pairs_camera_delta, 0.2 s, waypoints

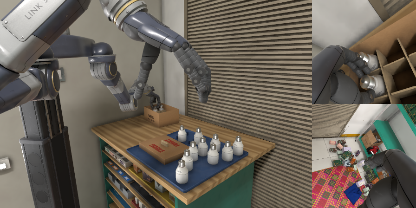R 24 -19 369, 4 97 25, 98 2 -22, 96, tips 15 -12 123, 21 106 124, 4 106 125, -13 107 122, -28 104 102. L -7 24 1584, 4 96 27, -76 21 -61, 29, tips 15 -25 124, 24 -69 125, 7 -69 125, -10 -41 64, -21 -39 59. Base. Camera 510, -4 -97 -25

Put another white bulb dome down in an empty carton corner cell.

R: position x=+0 y=+0 z=+0 rotation rx=+0.0 ry=+0.0 rz=-0.1 | L: position x=+0 y=-11 z=-3 grip=-1 thumb thumb_x=+0 thumb_y=+0 thumb_z=+0 index index_x=+0 index_y=+0 index_z=+0 middle middle_x=+0 middle_y=+0 middle_z=+0 ring ring_x=+0 ring_y=+0 ring_z=+1 little little_x=+0 little_y=+0 little_z=+0 | base forward=+0 left=+0 turn_left=+0.0
